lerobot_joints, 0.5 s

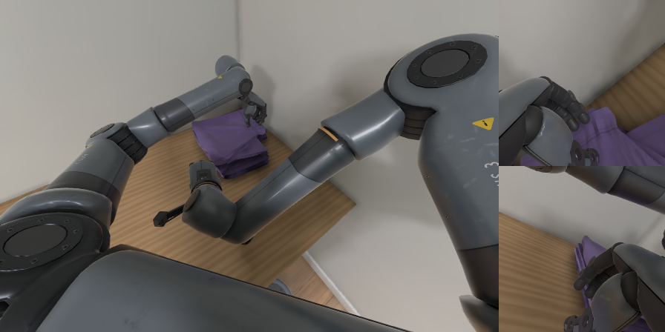R joints 110 15 -106 126 26 -74 135, 346 223 93, 23 25 -94, 85 41 32, 34, tips 17 21 124, 26 72 125, 6 72 125, -15 73 121. L joints 57 47 -45 91 70 -72 3, 662 134 98, -8 9 -99, -73 67 12, 34, tips 17 -23 124, 26 -73 125, 6 -74 126, -15 -71 121. Torso joints 551. Base. Head 14 52. Camera 123 18 519, 60 15 -79, 24 -97 0
{"right_j1.pos": 110.0, "right_j2.pos": 15.0, "right_j3.pos": -106.3, "right_j4.pos": 125.7, "right_j5.pos": 26.5, "right_j6.pos": -74.1, "right_j7.pos": 134.9, "right_grip.pos": 36, "right_thumb_x.pos": 16.7, "right_thumb_y.pos": 21.3, "right_thumb_z.pos": 123.8, "right_index_x.pos": 25.8, "right_index_y.pos": 72.2, "right_index_z.pos": 124.8, "right_middle_x.pos": 5.6, "right_middle_y.pos": 72.0, "right_middle_z.pos": 124.5, "right_ring_x.pos": -14.9, "right_ring_y.pos": 72.5, "right_ring_z.pos": 120.5, "left_j1.pos": 56.7, "left_j2.pos": 47.4, "left_j3.pos": -44.8, "left_j4.pos": 90.7, "left_j5.pos": 69.8, "left_j6.pos": -71.8, "left_j7.pos": 3.3, "left_grip.pos": 36, "left_thumb_x.pos": 16.9, "left_thumb_y.pos": -23.0, "left_thumb_z.pos": 123.6, "left_index_x.pos": 25.9, "left_index_y.pos": -73.0, "left_index_z.pos": 125.1, "left_middle_x.pos": 5.6, "left_middle_y.pos": -74.5, "left_middle_z.pos": 126.1, "left_ring_x.pos": -14.7, "left_ring_y.pos": -70.9, "left_ring_z.pos": 120.8, "t1.pos": 551.1, "forward.pos": 0.0, "left.pos": 0.0, "turn_left.pos": 0.0, "pan.pos": 14.0, "tilt.pos": 52.1}

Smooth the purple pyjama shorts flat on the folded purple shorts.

{"right_j1.pos": 110.0, "right_j2.pos": 15.0, "right_j3.pos": -106.3, "right_j4.pos": 125.6, "right_j5.pos": 26.5, "right_j6.pos": -74.1, "right_j7.pos": 134.9, "right_grip.pos": 36, "right_thumb_x.pos": 16.8, "right_thumb_y.pos": 21.5, "right_thumb_z.pos": 124.1, "right_index_x.pos": 25.7, "right_index_y.pos": 71.9, "right_index_z.pos": 124.8, "right_middle_x.pos": 5.6, "right_middle_y.pos": 72.1, "right_middle_z.pos": 124.5, "right_ring_x.pos": -15.3, "right_ring_y.pos": 72.5, "right_ring_z.pos": 120.5, "left_j1.pos": 60.1, "left_j2.pos": 46.3, "left_j3.pos": -43.1, "left_j4.pos": 77.9, "left_j5.pos": 72.6, "left_j6.pos": -69.6, "left_j7.pos": -8.1, "left_grip.pos": 34, "left_thumb_x.pos": 16.7, "left_thumb_y.pos": -22.8, "left_thumb_z.pos": 123.4, "left_index_x.pos": 25.9, "left_index_y.pos": -71.4, "left_index_z.pos": 125.1, "left_middle_x.pos": 5.6, "left_middle_y.pos": -72.0, "left_middle_z.pos": 125.1, "left_ring_x.pos": -15.2, "left_ring_y.pos": -71.0, "left_ring_z.pos": 120.9, "t1.pos": 551.1, "forward.pos": 0.1, "left.pos": 0.0, "turn_left.pos": 0.0, "pan.pos": 14.1, "tilt.pos": 52.1}
